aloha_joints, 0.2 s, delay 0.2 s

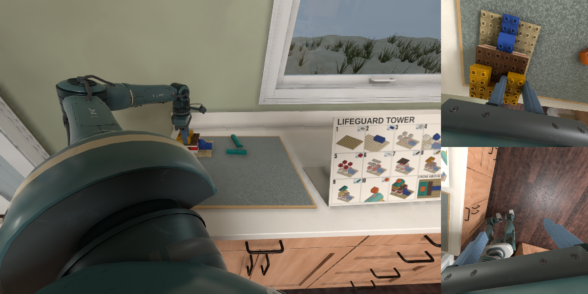R joints -16 143 44 84 -39 106 -150, 384 -272 465, 0 0 -100, 0 -100 0, 110. L joints 60 102 -75 80 -81 77 -58, 274 667 89, 0 0 -100, -58 -82 0, 31. Torso joints 458. Base. Head 57 37. Camera 76 73 500, 43 67 -60, 84 -54 0
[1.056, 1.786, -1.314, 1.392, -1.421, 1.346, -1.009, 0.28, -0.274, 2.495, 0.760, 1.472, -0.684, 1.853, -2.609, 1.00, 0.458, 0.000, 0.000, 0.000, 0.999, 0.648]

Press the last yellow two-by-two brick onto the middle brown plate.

[1.053, 1.784, -1.314, 1.392, -1.420, 1.343, -1.007, 0.00, -0.275, 2.496, 0.760, 1.470, -0.684, 1.853, -2.610, 1.00, 0.458, 0.000, 0.000, 0.000, 0.999, 0.648]
